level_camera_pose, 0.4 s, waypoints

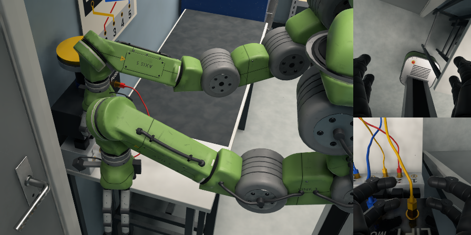R -184 756 781, -3 100 1, -30 0 -95, 43, tips 19 -29 131, 18 30 131, -18 29 131, -18 -27 130. L -105 745 538, 0 100 0, 3 0 100, 126, tips 18 74 147, 18 -74 147, -18 -74 147, -18 74 147. Base. Camera 932, 2 67 74, 100 -3 0
R454689445497600501470500405043t500500500i500500500m500500500r500500500 L474686384500600500503500600126t500500500i500500500m500500500r500500500 B500500500

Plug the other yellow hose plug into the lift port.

R455688445497600501470500405040t500501500i500499500m500499500r500495501 L474686385500600500503500600126
